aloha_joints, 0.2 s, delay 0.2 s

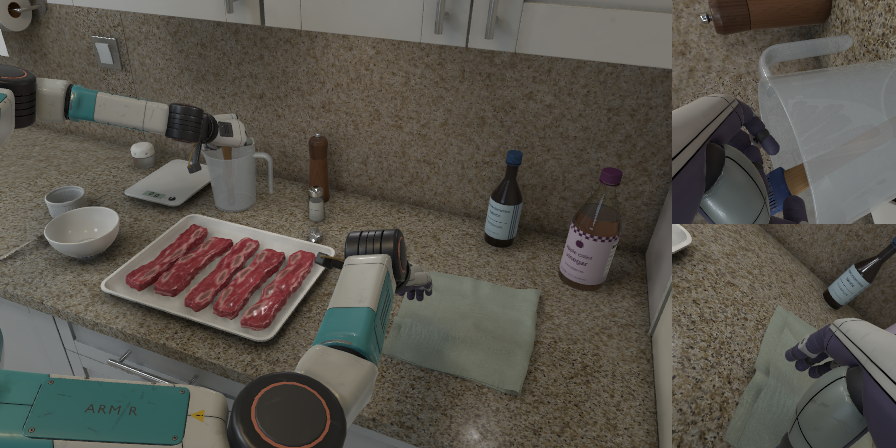R joints 78 22 -83 78 -115 52 -160, 631 27 80, 3 2 -100, 77 64 3, 93, tips 15 -10 122, 21 103 119, 4 105 123, -13 105 119, -28 101 98. L joints 109 86 -123 97 24 -55 20, 492 653 141, 0 82 -58, -100 3 4, 22, tips 17 -19 106, 17 -76 106, 6 -36 86, -9 -31 78, -18 -32 69. Torso joints 469. Camera 281 -597 698, 31 79 -53, 93 -37 0
[1.905, 1.497, -2.148, 1.696, 0.422, -0.953, 0.350, 0.23, 0.017, -0.019, 0.106, 0.017, -0.076, 0.106, 0.006, -0.036, 0.086, -0.009, -0.031, 0.078, -0.018, -0.032, 0.069, 1.359, 0.392, -1.448, 1.369, -2.015, 0.905, -2.794, 1.00, 0.015, -0.010, 0.122, 0.021, 0.103, 0.119, 0.004, 0.105, 0.123, -0.013, 0.105, 0.119, -0.028, 0.101, 0.098, 0.469]

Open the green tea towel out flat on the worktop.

[1.943, 1.510, -2.094, 1.788, 0.462, -1.064, 0.294, 0.23, 0.016, -0.019, 0.106, 0.017, -0.076, 0.105, 0.006, -0.036, 0.086, -0.009, -0.031, 0.077, -0.018, -0.033, 0.070, 1.359, 0.395, -1.448, 1.375, -2.017, 0.906, -2.791, 1.00, 0.015, -0.010, 0.122, 0.021, 0.103, 0.119, 0.004, 0.105, 0.123, -0.013, 0.105, 0.119, -0.028, 0.101, 0.098, 0.469]
